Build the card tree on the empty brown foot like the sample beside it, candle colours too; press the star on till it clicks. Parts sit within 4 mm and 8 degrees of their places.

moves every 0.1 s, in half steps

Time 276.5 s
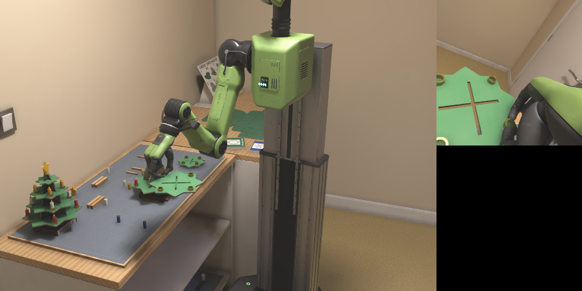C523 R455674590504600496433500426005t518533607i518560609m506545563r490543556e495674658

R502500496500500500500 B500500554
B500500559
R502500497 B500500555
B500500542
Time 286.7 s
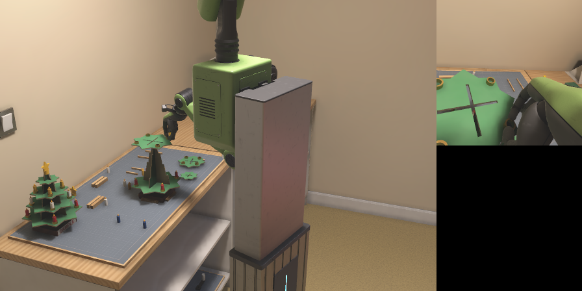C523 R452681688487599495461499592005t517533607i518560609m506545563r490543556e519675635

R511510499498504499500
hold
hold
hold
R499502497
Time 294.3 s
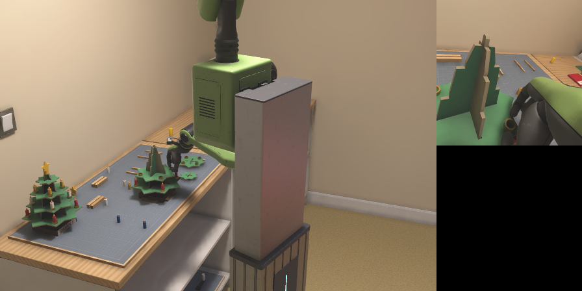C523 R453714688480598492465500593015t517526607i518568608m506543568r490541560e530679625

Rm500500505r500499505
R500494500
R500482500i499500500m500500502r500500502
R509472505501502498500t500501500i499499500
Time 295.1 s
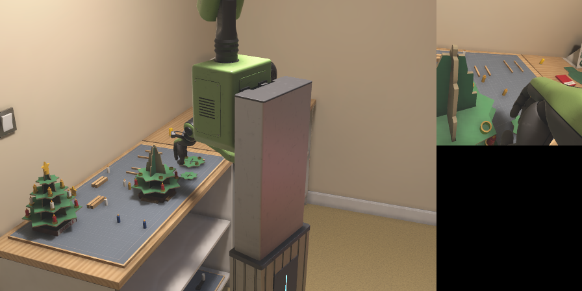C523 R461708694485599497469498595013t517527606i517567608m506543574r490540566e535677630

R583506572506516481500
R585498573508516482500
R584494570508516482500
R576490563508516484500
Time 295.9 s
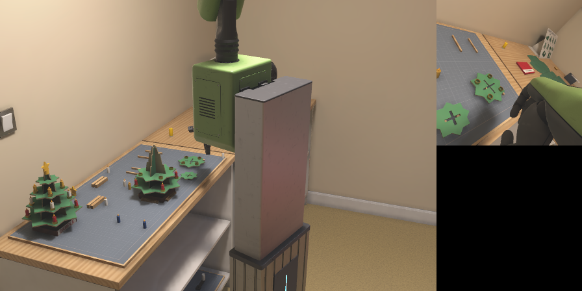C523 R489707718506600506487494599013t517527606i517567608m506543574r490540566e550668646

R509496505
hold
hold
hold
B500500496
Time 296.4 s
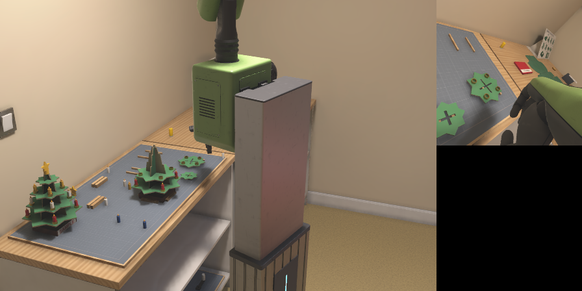C523 R490706718506600507487494599013t517527606i517567608m506543574r490540566e551667647

B500500489
B500500479
B500500470
R502500501 B500500462
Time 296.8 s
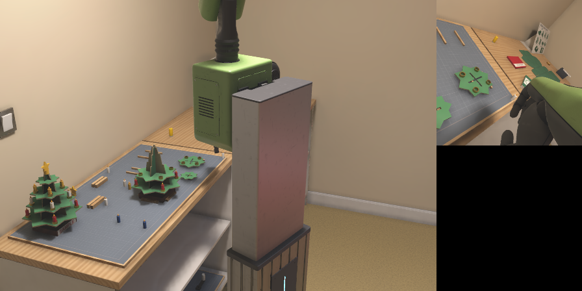C523 R500706720507600507494494600013t517527606i517567608m506543574r490540566e555667645

B500500455
B500500448
R502500498500500500500 B500500442
B500500435
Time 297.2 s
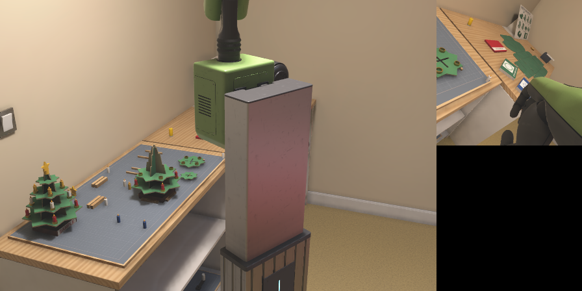C523 R525706720508600506509494599013t517527606i517567608m506543574r490540566e567667638

B500500430
B500500425
B500500421
B500500417
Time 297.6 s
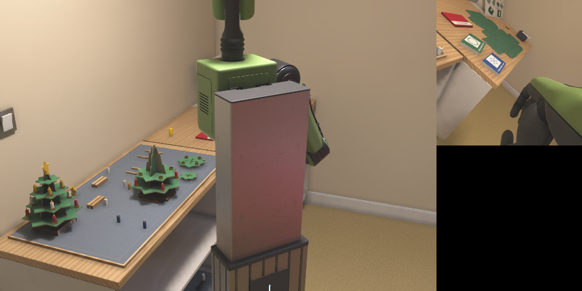C523 R559706714509600504530494595013t517527606i517567608m506543574r490540566e582667626

B500500415
R502500500500502500500 B500500413
B500500412
B500500412
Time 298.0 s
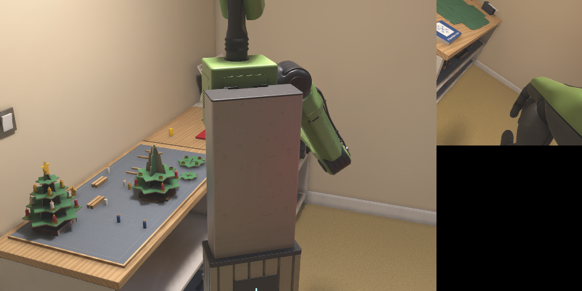C523 R596707699509600501554494584013t517527606i517567608m506543574r490540566e596667608

R499498498 B500500413
B500500415
B500500417
B500500421
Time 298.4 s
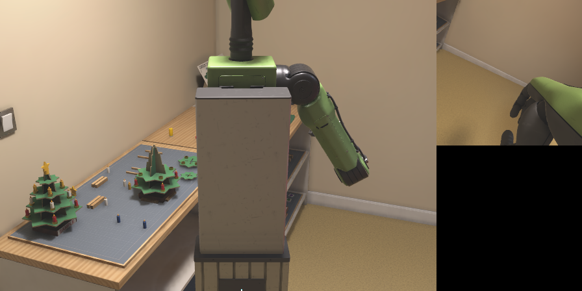C523 R627706675509600499572494569013t517527606i517567608m506543574r490540566e604667587

B500500426
B500500431
R498500501 B500500436
B500500442
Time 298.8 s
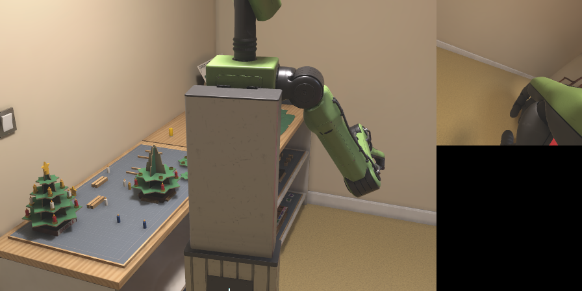C523 R646707652509600497584494553013t517527606i517567608m506543574r490540566e608667569

B500500450
B500500457
R500498503 B500500465
B500500473
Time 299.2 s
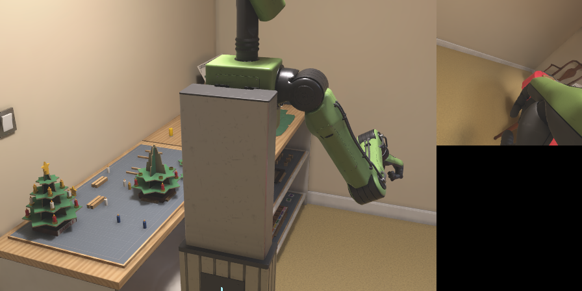C523 R656706636509600496590494543013t517527606i517567608m506543574r490540566e608667557

R499500502500498500500 B500500482
R499500502 B500500490
B502500496
R499498502 B508500500
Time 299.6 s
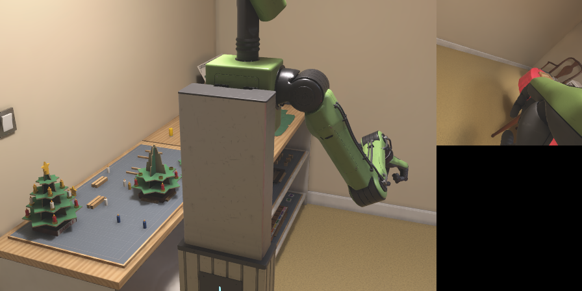C523 R658706633509600496591494541013t517527606i517567608m506543574r490540566e608667554

B516500501
B526500501
B534500500
B543500500
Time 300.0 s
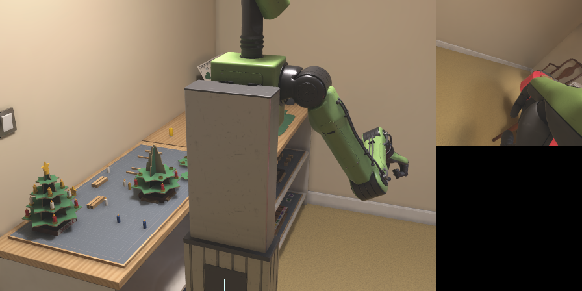C523 R662706643509600496591494542013t517527606i517567608m506543574r490540566e611667563

B549500500
B556500500
B561500500
B567500500
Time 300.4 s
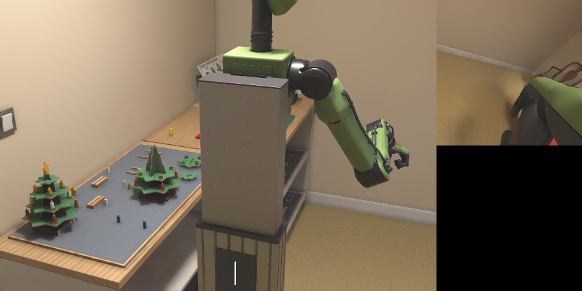C523 R671706665509600496591494542013t517527606i517567608m506543574r490540566e620667583

B570500500
B573500500
B574500501
R500500500 B574500501
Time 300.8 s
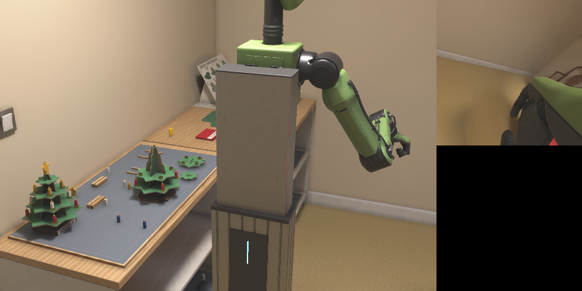C523 R683706693509600496591494542013t517527606i517567608m506543574r490540566e631667611

B573500500
B571500500
B568500500
B564500500
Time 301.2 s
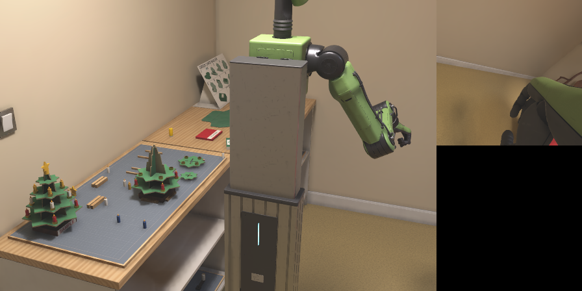C523 R694707720509600496591494542013t517527606i517567608m506543574r490540566e642667638

B559500500
B553500500
B546500500
B539500500
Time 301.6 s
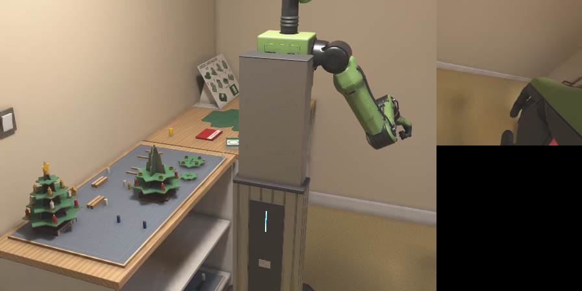C523 R702707740509600496591494542013t517527606i517567608m506543574r490540566e651667659

B530500500
B522500500
B512500500
B504500501
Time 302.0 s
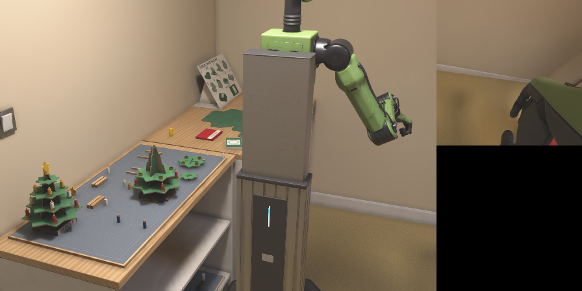C523 R705707748508600496591494542013t517527606i517567608m506543574r490540566e655667668

B500500503
B500500508
B500500513
B500500518
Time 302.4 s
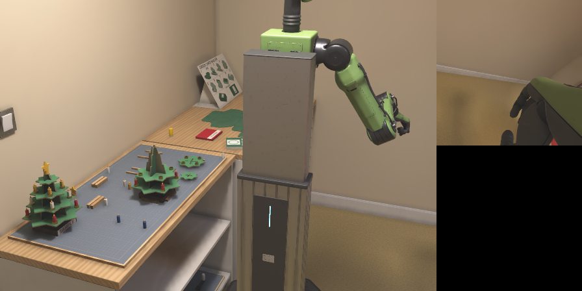C523 R703706751509600496590494544013t517527606i517567608m506543574r490540566e655667670

B500500523
B500500527
B500500532
R499500502 B500500536
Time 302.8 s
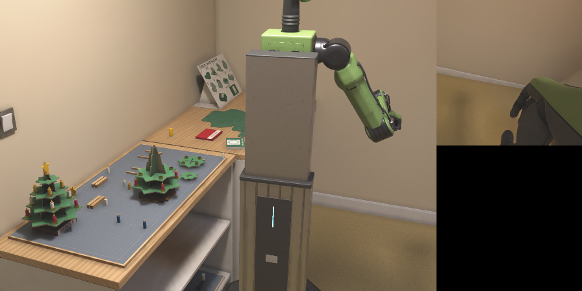C523 R698706760509600497586494550013t517527606i517567608m506543574r490540566e655667677

B500500541
B500500545
B500500549
B500500552
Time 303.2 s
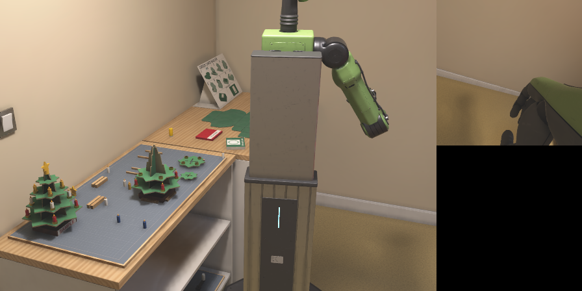C523 R684706779509600498578494562013t517527606i517567608m506543574r490540566e654667688

R499498501 B500500556
B500500560
B500500564
B500500568
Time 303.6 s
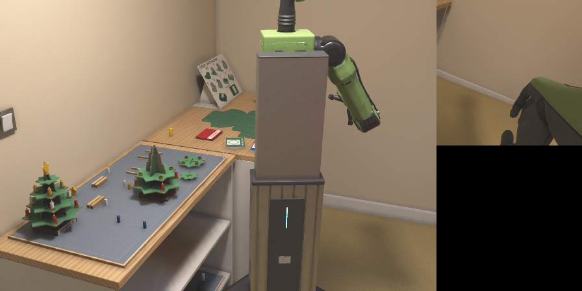C523 R664706798509600500566494575013t517527606i517567608m506543574r490540566e651667704

B500500571
B500500574
B500500576
R498500501 B500500579
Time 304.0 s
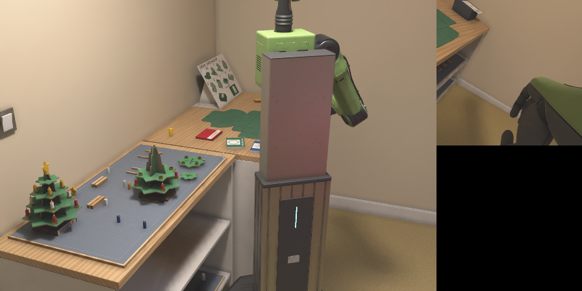C523 R636706817509600502549494587013t517527606i517567608m506543574r490540566e643667721

B500500581
B500500583
B500500585
B500500588
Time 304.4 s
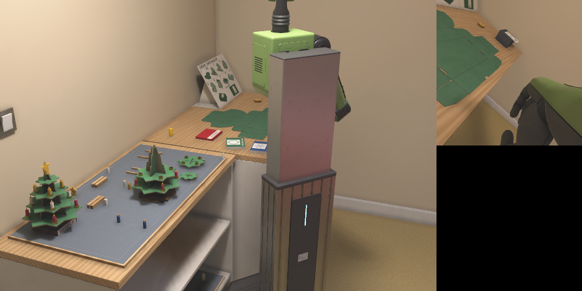C523 R600706830508600504527494596013t517527606i517567608m506543574r490540566e630668739

B500500589
B500500590
B500500591
B500500592
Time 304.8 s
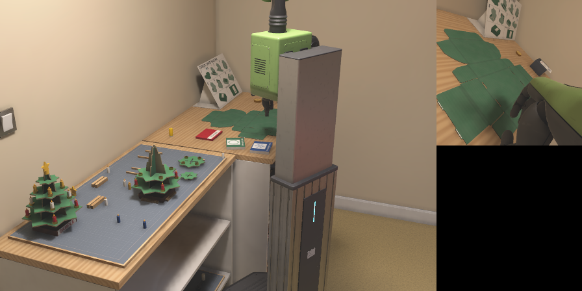C523 R559706835507600506501494600013t517527606i517567608m506543574r490540566e611668754

B500500593
B500500593
B500500593
B500500592
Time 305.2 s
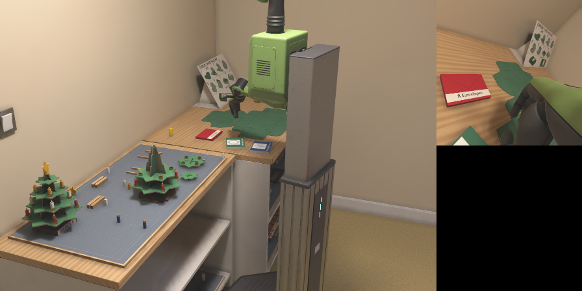C523 R517706828505600507475494597013t517527606i517567608m506543574r490540566e589668764

B500500591
B500500591
B500500590
B500500589
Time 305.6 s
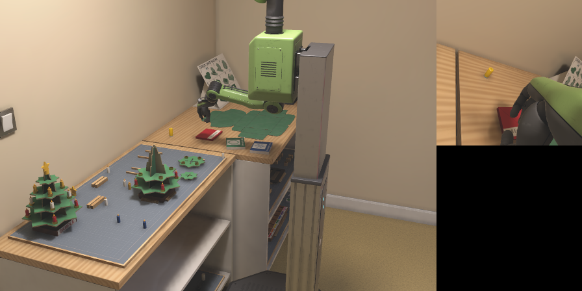C523 R480706811503600509451494587013t517527606i517567608m506543574r490540566e565668767

B500500587
B500500585
B500500583
B500500581
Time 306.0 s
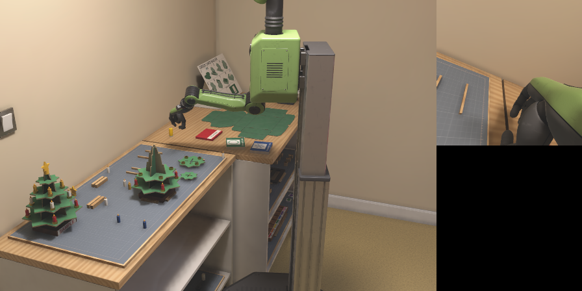C523 R450706787501600509431494572013t517527606i517567608m506543574r490540566e543668765

B500500579
B500500576
B500500573
B500500569
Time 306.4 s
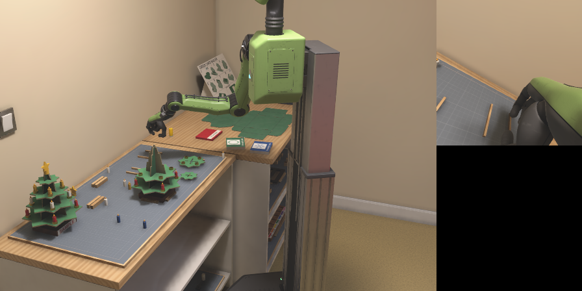C523 R428706760499600509417494556013t517527606i517567608m506543574r490540566e524668758

B500500566
B500500563
R502500499 B500500560
B500500556
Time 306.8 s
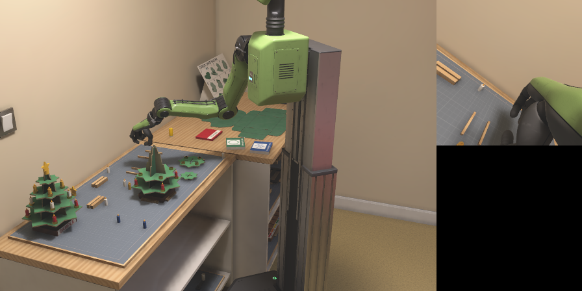C523 R416706734497600509409494540013t517527606i517567608m506543574r490540566e510667750

B500500551
B500500547
R500500502 B500500543
B500500539
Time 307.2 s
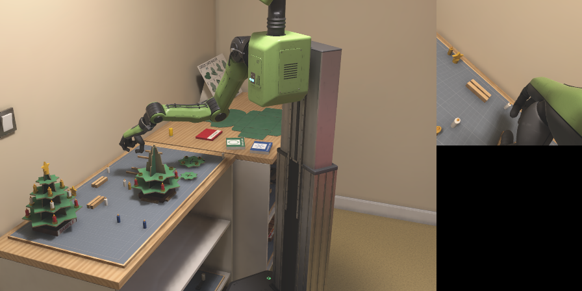C523 R409706714496600509404494528013t517527606i517567608m506543574r490540566e500667742

B500500535
B500500530
B500500526
B500500521
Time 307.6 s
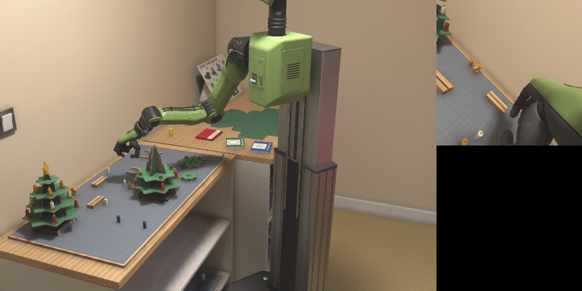C523 R407706701495600508402494520013t517527606i517567608m506543574r490540566e494667736

B500500516
R502500502 B500500511
B500500507
hold
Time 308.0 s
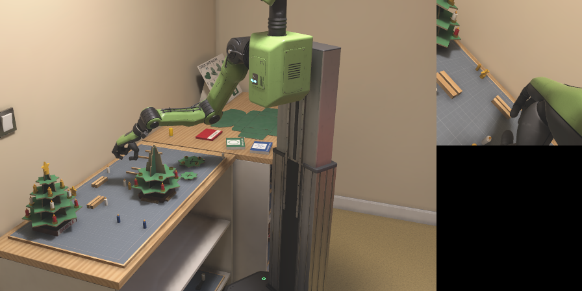C523 R406706697495600508402494517013t517527606i517567608m506543574r490540566e492667734

hold
hold
R494506504
R486514512502500500500
R473528521504502498500
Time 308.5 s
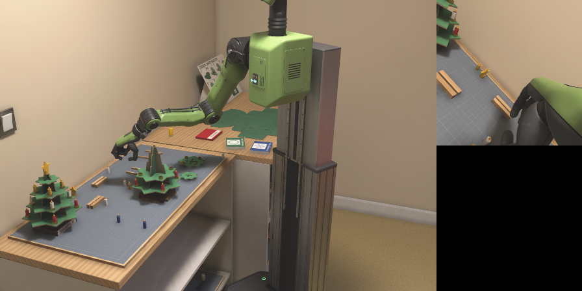C523 R405708698495600509402494517013t517527606i517567608m506543574r490540566e492667734

R463544529504502496500
R461562531504500496500
R467572529502500494500
R481568523
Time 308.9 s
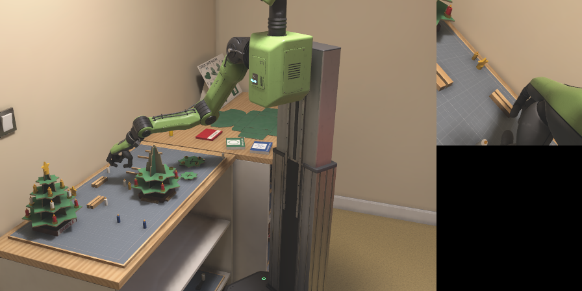C523 R398720704499599511402497517013t517527606i517567608m506543574r490540566e488667730

R492556514500498496500
R500540508
R500524504
R500510500500500500500
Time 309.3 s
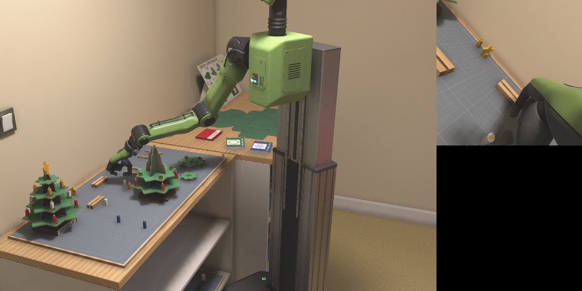C523 R397729706501599511401499516013t517527606i517567608m506543574r490540566e487668727

hold
hold
R500498500
hold
hold
